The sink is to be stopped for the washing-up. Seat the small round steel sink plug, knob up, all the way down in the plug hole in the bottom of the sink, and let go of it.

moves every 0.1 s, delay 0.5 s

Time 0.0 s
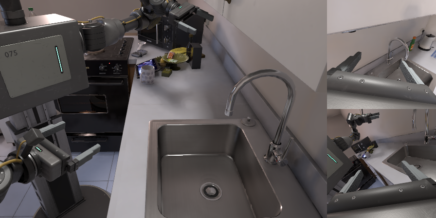C532 R448597368547518587584520450110e357607316 L538554480578526443437525426110e480564574

hold
R500502500 L500502500
R500509500e500509500 L500509500e500509500
R500518500e500518500 L500518500e500518500
R500526500e500525500 L500526500e499525501
R500529500e499526501 L500529500e496525503
R500527500e499524501 L500526500e496523503
R500521500e500521500 L499521500e499521501
R500519500e501521499 L499520500e501521499
R500520500e501522499 L500521500e502523498
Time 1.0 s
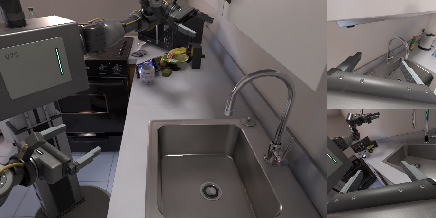C532 R448601368547518587584520450110e357610316 L538557481578526443437525426110e480567574

R500517500e501521499 L501517500e505523496
R500509500e501512499 L500509500
Re501505500
R499499500 L499499500
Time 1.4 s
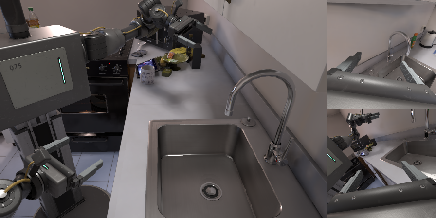C532 R448611368547517587584520450110e356620316 L538567481578526443437525426110e479576575

hold
hold
hold
L506511499501500502460
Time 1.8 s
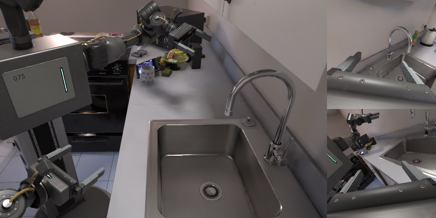C532 R449617368547518587584520450110e357627315 L539574480578526443437525426110e480584574

L512522499503501504460
L520536498504501507460
L526545497505501510460
L532551496506500512467
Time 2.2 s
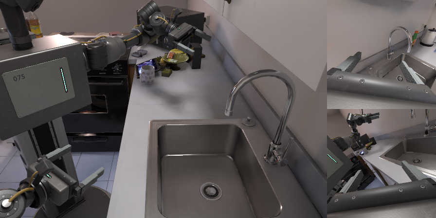C532 R448617368547518587584520450110e357627316 L538574481578526443437525426110e480584574

L535551495506498513500
L539551495505496514500
L541548495504494514500
L543545495504491515500
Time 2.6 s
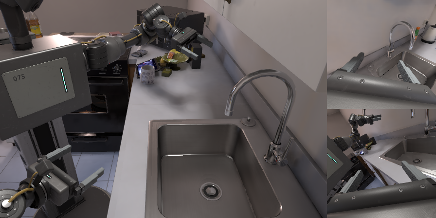C532 R448617368547518587584520450110e357627316 L544583480575533443435523428081e479584574

L545543494503488515500
L546542493502485515500
L545542493501484514500
L541542494501484513500
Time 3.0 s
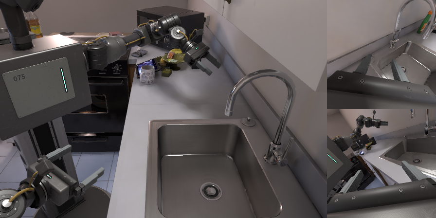C532 R448617368547518587584520450110e357627316 L556601478570548447433518428056e485584570

L536543494501484512500
L527537495501487509500e520508468
L519529496501491506500
L510515498501495503500
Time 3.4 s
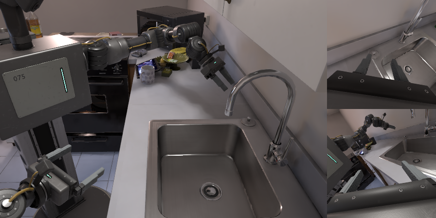C532 R448617368547518587584520450110e357627316 L573618477565564459442508419056e499587557

L504508499
L501502500
hold
L500500499
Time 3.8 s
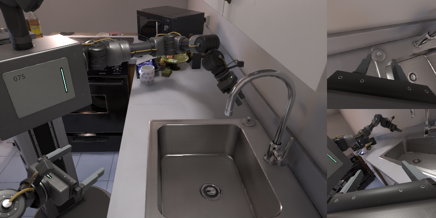C532 R449617368547518587584520450110e357627316 L588636474560575473459500409056e510592540

hold
hold
hold
L505506498
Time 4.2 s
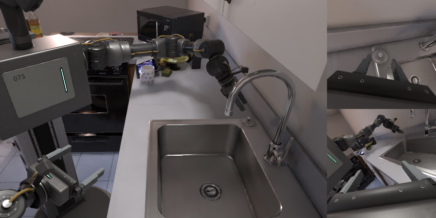C532 R448617368547518587584520450110e357627316 L590639474560576476462500408056e511593538

L510513496
L515522494
L516526494
L514525495
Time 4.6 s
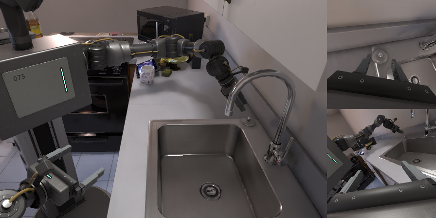C532 R448617368547518587584520450110e357627316 L590639474560576476462500408056e511593538

L511520496
L507515498
L504512498
L502507499
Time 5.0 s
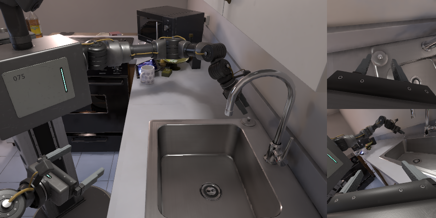C532 R448617368547518587584520450110e357627316 L594644472560576475462500408056e512595536

L501503500
hold
L500500500
hold
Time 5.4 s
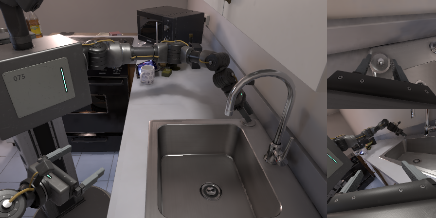C532 R448617368547518587584520450110e357627316 L598653471560576475462500408056e514598532

hold
L500500500500500500460
L500500500500500500460
L500499500500500500460
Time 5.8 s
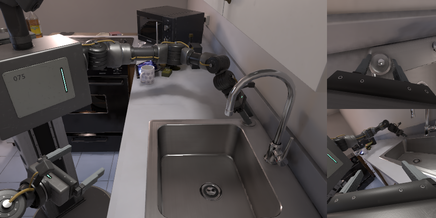C532 R448617368547518587584520450110e357627316 L599654471560576475462500408056e514599532

L499499500500500500460
L499499500500500500462
L500500500
hold
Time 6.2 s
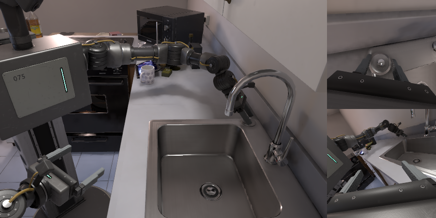C532 R448617368547518587584520450110e357627316 L599654471560576475462500408056e514599531

hold
L498495499
L495486498
L487478491499503500500
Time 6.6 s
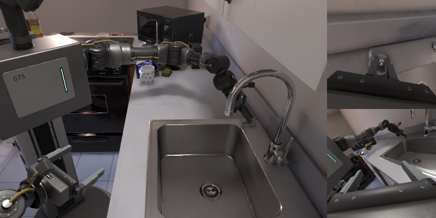C532 R448617368547518587584520450110e357627316 L599654471560576476462500408019e514599531

L476475481500506500500
L466480470500508500500
L461489463500510500500
L459501460500511500500
L460508459500511500500
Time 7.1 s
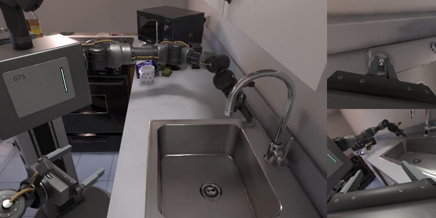C532 R448617368547518587584520450110e357627316 L598652470560576475462500408019e514598532

L460515459500510500500e504504489
L461519460500509501500e505506487
L462523461500509500500
L464526463500508500500
